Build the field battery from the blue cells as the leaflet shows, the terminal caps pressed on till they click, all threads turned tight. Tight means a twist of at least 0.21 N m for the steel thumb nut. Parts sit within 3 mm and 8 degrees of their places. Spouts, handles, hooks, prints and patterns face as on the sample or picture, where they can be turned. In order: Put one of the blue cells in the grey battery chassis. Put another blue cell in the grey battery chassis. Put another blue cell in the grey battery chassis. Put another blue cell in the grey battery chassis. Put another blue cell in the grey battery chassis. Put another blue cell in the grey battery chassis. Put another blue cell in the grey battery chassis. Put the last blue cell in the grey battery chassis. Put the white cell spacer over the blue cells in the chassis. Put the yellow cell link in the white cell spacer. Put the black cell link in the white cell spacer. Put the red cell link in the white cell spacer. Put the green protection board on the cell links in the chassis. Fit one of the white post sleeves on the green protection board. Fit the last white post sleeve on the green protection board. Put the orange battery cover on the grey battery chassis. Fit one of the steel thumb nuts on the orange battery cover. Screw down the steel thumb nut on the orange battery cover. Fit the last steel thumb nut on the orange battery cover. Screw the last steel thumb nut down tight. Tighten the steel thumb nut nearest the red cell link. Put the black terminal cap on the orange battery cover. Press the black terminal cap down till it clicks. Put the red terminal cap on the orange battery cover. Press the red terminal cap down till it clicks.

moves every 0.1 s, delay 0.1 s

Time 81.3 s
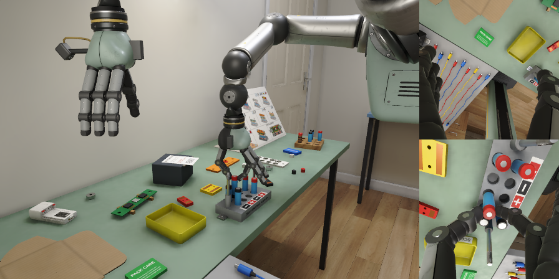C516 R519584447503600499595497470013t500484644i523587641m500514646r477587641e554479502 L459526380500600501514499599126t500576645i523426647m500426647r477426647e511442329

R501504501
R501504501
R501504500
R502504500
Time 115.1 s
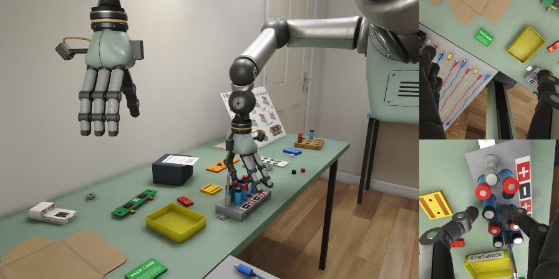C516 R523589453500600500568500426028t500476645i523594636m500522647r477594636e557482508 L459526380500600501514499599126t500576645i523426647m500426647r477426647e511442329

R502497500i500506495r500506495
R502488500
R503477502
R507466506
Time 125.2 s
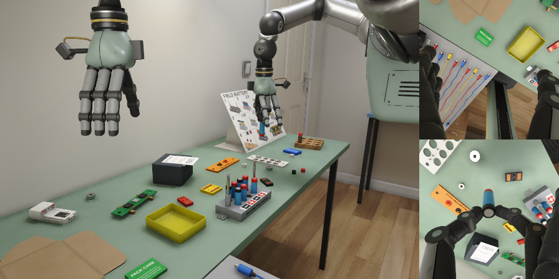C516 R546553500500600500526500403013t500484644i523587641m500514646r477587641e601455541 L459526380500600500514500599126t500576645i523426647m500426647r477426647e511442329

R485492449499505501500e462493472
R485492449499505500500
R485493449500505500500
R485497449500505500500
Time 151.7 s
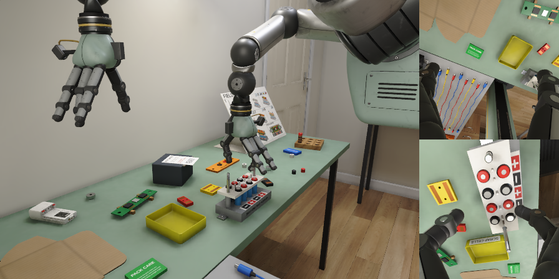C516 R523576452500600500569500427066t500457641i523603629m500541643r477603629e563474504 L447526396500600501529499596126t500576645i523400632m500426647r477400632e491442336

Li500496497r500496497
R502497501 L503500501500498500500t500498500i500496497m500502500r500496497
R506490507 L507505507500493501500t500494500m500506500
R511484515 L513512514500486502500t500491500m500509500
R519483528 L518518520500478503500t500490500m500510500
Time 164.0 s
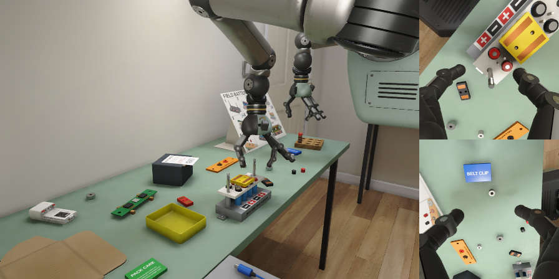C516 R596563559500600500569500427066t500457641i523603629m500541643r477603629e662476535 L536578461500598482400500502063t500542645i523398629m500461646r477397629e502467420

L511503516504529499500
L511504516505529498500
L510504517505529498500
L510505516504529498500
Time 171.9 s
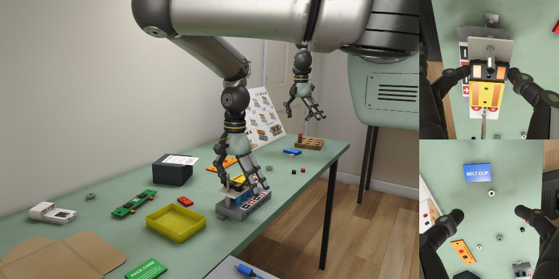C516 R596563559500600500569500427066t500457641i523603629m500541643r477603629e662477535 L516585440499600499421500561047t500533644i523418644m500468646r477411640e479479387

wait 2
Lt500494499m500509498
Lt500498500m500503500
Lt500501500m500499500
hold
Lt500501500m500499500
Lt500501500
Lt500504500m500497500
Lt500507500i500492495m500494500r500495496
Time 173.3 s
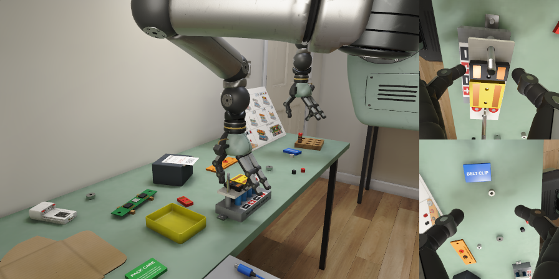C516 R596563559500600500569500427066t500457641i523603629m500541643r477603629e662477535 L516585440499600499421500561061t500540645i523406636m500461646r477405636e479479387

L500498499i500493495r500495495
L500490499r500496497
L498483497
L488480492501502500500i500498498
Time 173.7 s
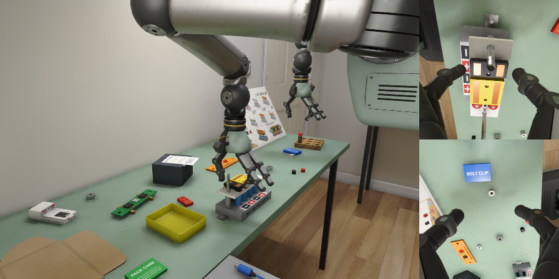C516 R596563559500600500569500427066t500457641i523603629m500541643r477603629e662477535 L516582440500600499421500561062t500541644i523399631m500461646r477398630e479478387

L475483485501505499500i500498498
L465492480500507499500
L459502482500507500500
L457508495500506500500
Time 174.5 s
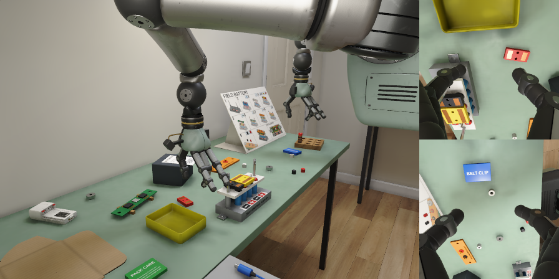C516 R596563559500600500569500427066t500457641i523603629m500541643r477603629e662477535 L487582441501600500434501575062t500541644i523399631m500461646r477397629e476476374

L486529524501504501500
L492528513
L497522504e502511511
L500512499
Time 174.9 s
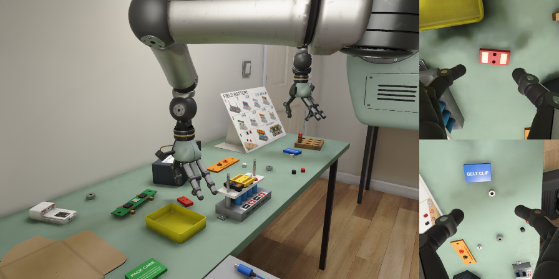C516 R596563559500600500569500427066t500457641i523603629m500541643r477603629e663477535 L482593450501600500437501578062t500541644i523399631m500461646r477397629e479483385

hold
hold
hold
hold
hold
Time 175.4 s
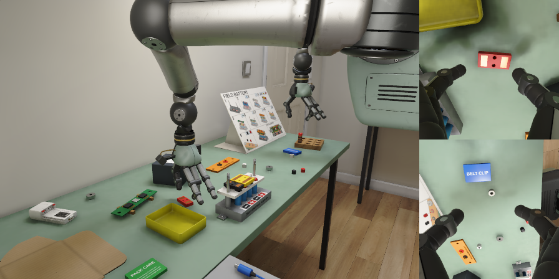C516 R596563559500600500569500427066t500457641i523603629m500541643r477603629e663477535 L482595450500600500437500578062t500541644i523399631m500461646r477397629e479485386

L501499499
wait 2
L500500500
L497505501
L495511502500501500500
L496513502
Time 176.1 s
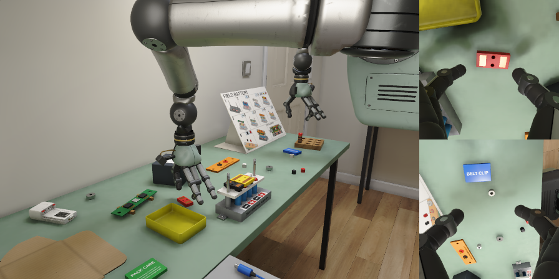C516 R596563559500600500569500427066t500457641i523603629m500541643r477603629e663477535 L482596450500600500437500578062t500541644i523399631m500461646r477397629e479485387

L499513500
L500510499
L500507498
L500503499
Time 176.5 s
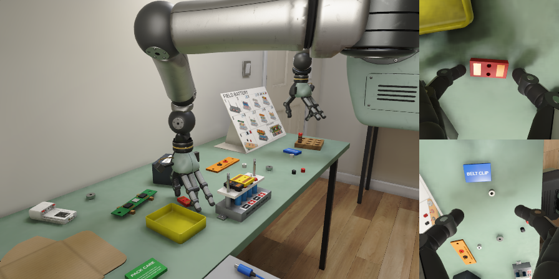C516 R596563559500600500569500427066t500457641i523603629m500541643r477603629e663477535 L480602451500600500438500578062t500541644i523399631m500461646r477397629e480489389

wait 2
Lt500497501i500498498m500503501
Lt500495501m500505501
hold
Lt500495500m500505500
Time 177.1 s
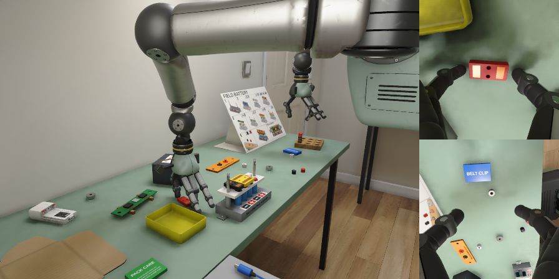C516 R596563559500600500569500427066t500457641i523603629m500541643r477603629e663477535 L480603451500600500438500578060t500540645i523400631m500462647r477397629e480489389

Lt500495500m500505500
Lt500495500m500505500
Lt500495500m500505500
Lt500495500m500505500
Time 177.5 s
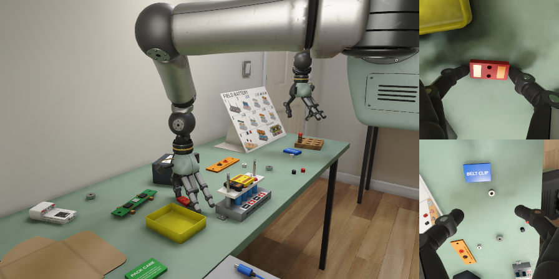C516 R596563559500600500569500427066t500457641i523603629m500541643r477603629e663477535 L480603451500600500438500578051t500535645i523400632m500467647r477397629e480489389

Lt500498499m500503499
Lt500495499i500499499m500509498r500503502
Lt500492498i500503502m500514497r500506505
Lt500491498i500506505r500506505
L501495498t500490498i500506505m500513497r500506505
L501487498i500505503m500513497r500506505
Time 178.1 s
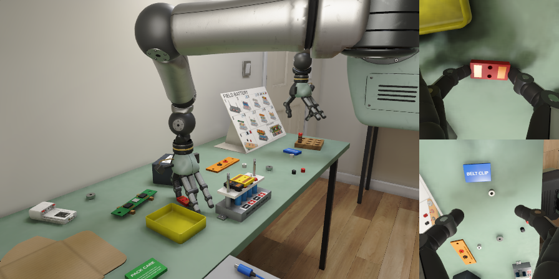C516 R596563559500600500569500427066t500457641i523603629m500541643r477603629e663477535 L480603451500600500438500578047t500534645i523405636m500469646r477402633e480489389

L500474499i500504503r500507505
L501462499r500507504
L502454501500498500500i500505503r500507504
L504449503500497500500i500502501r500507504
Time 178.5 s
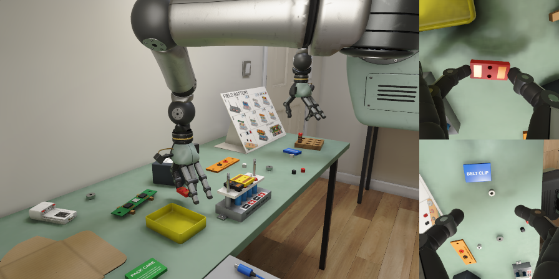C516 R596563559500600500569500427066t500457641i523603629m500541643r477603629e663477535 L480592451500600500438500578047t500534645i523409639m500469646r477410639e479483387

L507448505500496500500r500507504e504470500
L512449509500495500500i500502501r500507504
L521461517500495500500
L530479525499495499500i500504502r500504502e513486528
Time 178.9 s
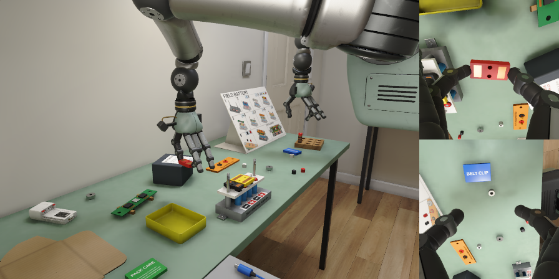C516 R596563559500600500569500427066t500457641i523603629m500541643r477603629e663477535 L484570454500600501433499574047t500534645i523412641m500469646r477418643e480470385

L538498526499496499500e516491535
L544511520500496500500i500503502e513502531
L548519509500495500500i500504502r500502500e509512525
L548520498500495500500
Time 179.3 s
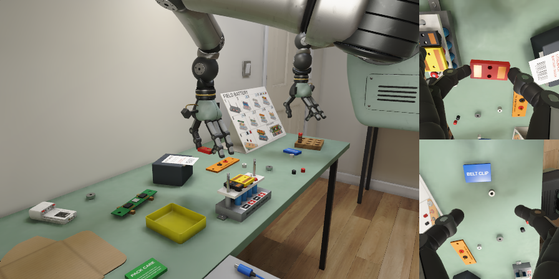C516 R596563560500600500569500427066t500457641i523603629m500541643r477603629e663477535 L500567465500600500428500570047t500534645i523416643m500469646r477421645e486467398

L548518489501496500500i500501500r500501500
L547517484501496500500i500501500
L540515483500496500500
L531511486500497500500i500503501
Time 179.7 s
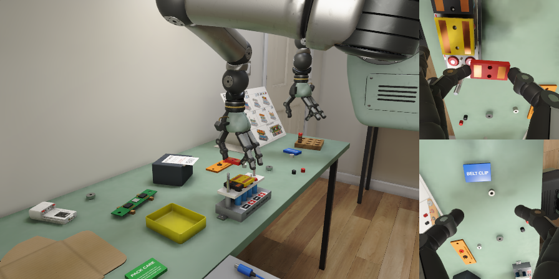C516 R596563559500600500569500427066t500457641i523603629m500541643r477603629e663477535 L521576462500600500423500564047t500534645i523419644m500469646r477423645e488473404

L520506490
L508503494500499499500
L501500498
hold
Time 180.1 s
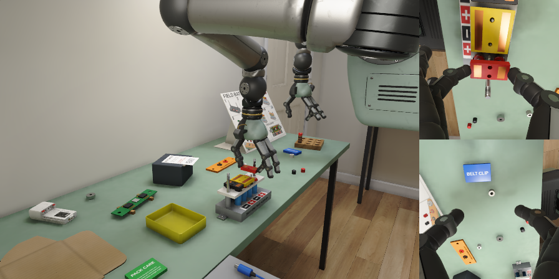C516 R596563559500600500569500427066t500457641i523603629m500541643r477603629e662477535 L530579457500600500421500562047t500534645i523422645m500469646r477423645e488477406

L500499499
L500501499
L500503498
L500504498
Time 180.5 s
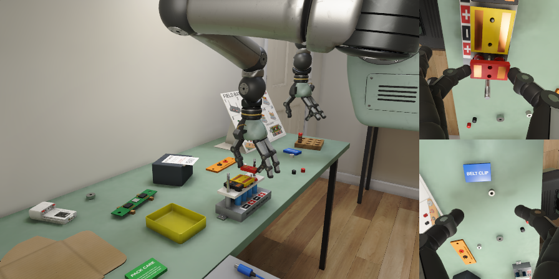C516 R596563559500600500569500427066t500457641i523603629m500541643r477603629e662477535 L530580458501600500421500562047t500534645i523422645m500469646r477423645e488477406

L500505499
L501505499501501500500
L501505499
L500505499
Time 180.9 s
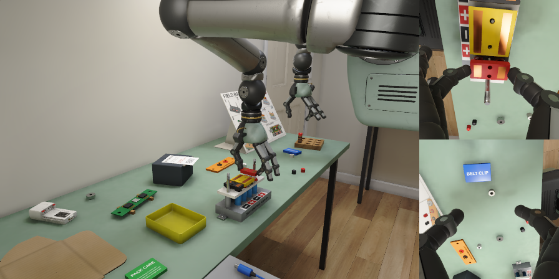C516 R596563559500600500569500427066t500457641i523603629m500541643r477603629e662477535 L530582458501600500422500562047t500534645i523422645m500469646r477423645e488479406

L500505499
L500504498
L501504498
L501504499
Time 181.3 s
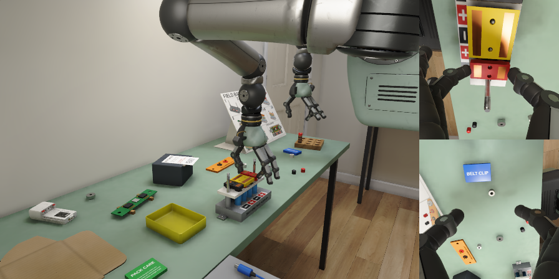C516 R596563559500600500569500427066t500457641i523603629m500541643r477603629e662477535 L530584458501600501422500562047t500534645i523422645m500469646r477423645e488480406

L500502499
L500499498
hold
hold
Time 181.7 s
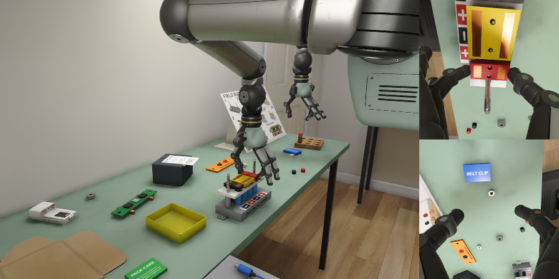C516 R596563559500600500569500427066t500457641i523603629m500541643r477603629e662477535 L530585458501600501422500562047t500534645i523422645m500469646r477423645e488481406

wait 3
Lt500495499m500508499
Lt500499500m500501500
Lt500501500m500499500
hold
Lt500501500m500499500
Lt500501500
Lt500505500m500496500
Lt500507500i500488494m500494500r500488494
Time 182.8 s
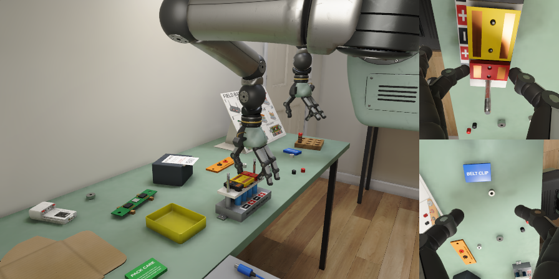C516 R596563559500600500569500427066t500457641i523603629m500541643r477603629e662477535 L530585458501600501422500562051t500535645i523422645m500467646r477423645e488481406

Lt500505500i500483491r500486492
Li500481488r500483490
Lr500485490
Li500492493r500488492
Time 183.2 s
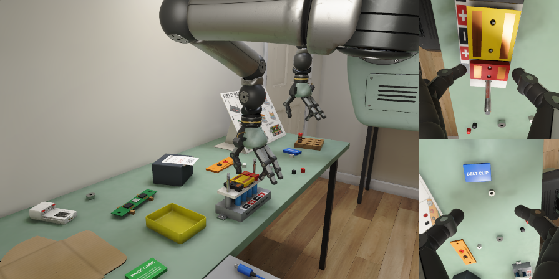C516 R596563559500600500569500427066t500457641i523603629m500541643r477603629e662477535 L530585458501600501422500562061t500541645i523406637m500462646r477410638e488481406

L500495499i500492493r500493494
L500485499r500497497
L500477499i500493494r500498498
L500474498i500496496r500498498e502481498
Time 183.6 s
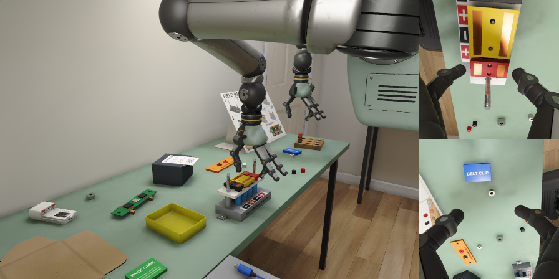C516 R596563559500600500569500427066t500457641i523603629m500541643r477603629e662477535 L530582458501600501422500562062t500541645i523401633m500461646r477401632e488479406

L500478498i500497497e504480500
L501488499i500499499
hold
Lr500497498
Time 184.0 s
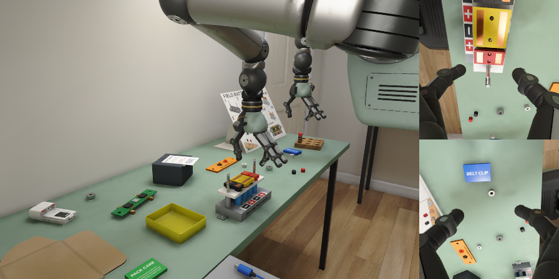C516 R596563559500600500569500427066t500457641i523603629m500541643r477603629e662477535 L531574458501600501422500562062t500541645i523398629m500461646r477402633e489472405

hold
Lt500501501m500498501r500496497
Lt500509503m500491502
Lt500519503m500479502r500498498
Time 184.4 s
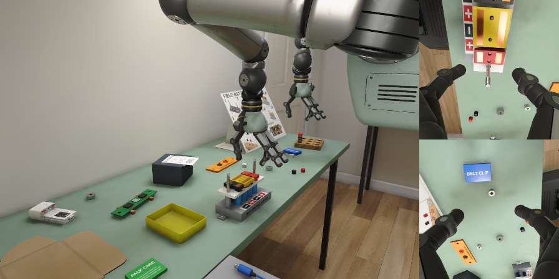C516 R596563559500600500569500427066t500457641i523603629m500541643r477603629e662477535 L530574458501600501422500562063t500541645i523397629m500461647r477400631e489472405

Lt500528501m500471500
Lt500527498m500473498r500497498
Lt500518498
Lt500510498r500498498
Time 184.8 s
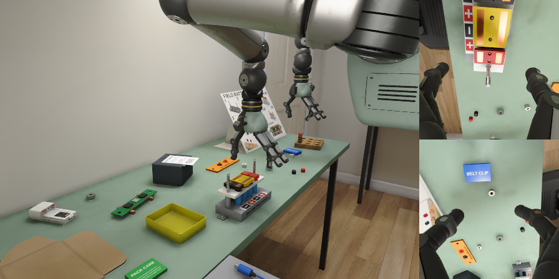C516 R596563559500600500569500427066t500457641i523603629m500541643r477603629e662477535 L531574458501600501422500562105t500561648i523397629m500438649r477400631e489472405

Lt500505498
Lt500503499
L495500500t500499499m500503500
L484501504500498500500t500495499m500507500
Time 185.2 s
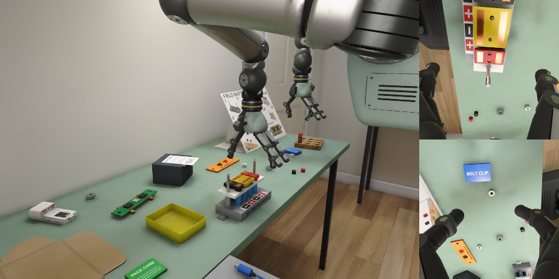C516 R596563559500600500569500427066t500457641i523603629m500541643r477603629e662477535 L531574458501600501422500562126t500574645i523397629m500426647r477397629e489472405

L472503509500497500500t500491500m500510500
L461505512500497500500t500490500m500511500
L454506513500496500500t500490500m500511500
L451506513500495501500t500492500m500511500
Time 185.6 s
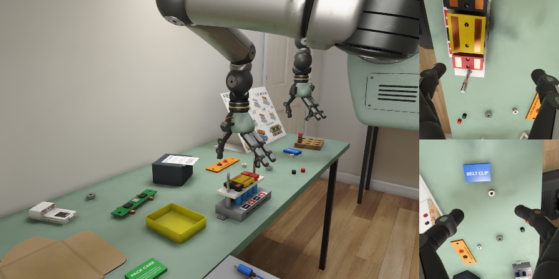C516 R596563559500600500569500427066t500457641i523603629m500541643r477603629e662477535 L519575462501600500420500560112t500566645i523397629m500436647r477397629e487473402

L449506510500496501500t500493500m500511500e499503499
L449505507500496500500t500494500m500511500e499503499
L449505503501495500500t500494499m500511498e499503499
L449506498501495501500t500493499m500511493e498506498
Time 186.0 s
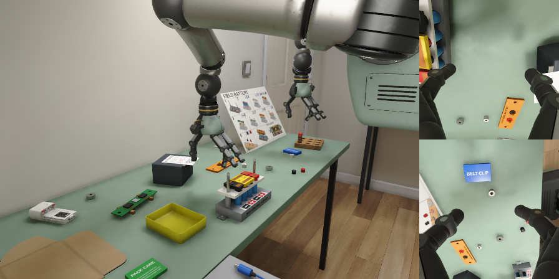C516 R596563559500600500569500427066t500457641i523603629m500541643r477603629e663477535 L496578467501600500416501554091t500558646i523397629m500449647r477398629e486474401

L449506493500496501500t500492499m500511489e497507496
L450506486500496501500t500491500m500511487
L452506482500496501500t500491497m500510490
L453509478500495501500t500491494m500506494
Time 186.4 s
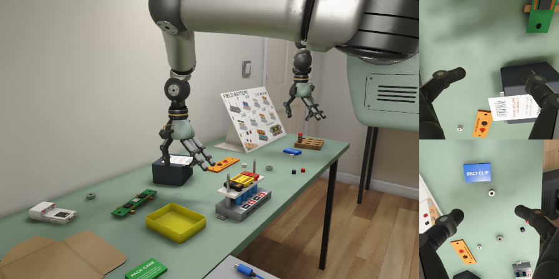C516 R596563559500600500569500427066t500457641i523603629m500541643r477603629e663477535 L474581465500600500412500548069t500550645i523397629m500464637r477398629e484477398

L457515477501496500500t500491491m500504498
L461523478501496500500t500491488m500503499
L470527483t500490488m500503499
L483527491500499501500t500490492
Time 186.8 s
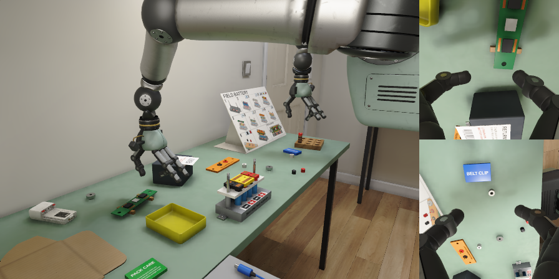C516 R596563559500600500569500427066t500457641i523603629m500541643r477603629e663477535 L454588456500600500409500542050t500538637i523397629m500471631r477398629e482482395

L494520496t500498502i500501501m500504499r500501501
L499509497t500505504i500501500m500501500r500499500
Lt500502499i500500499
Lt500498497i500499499
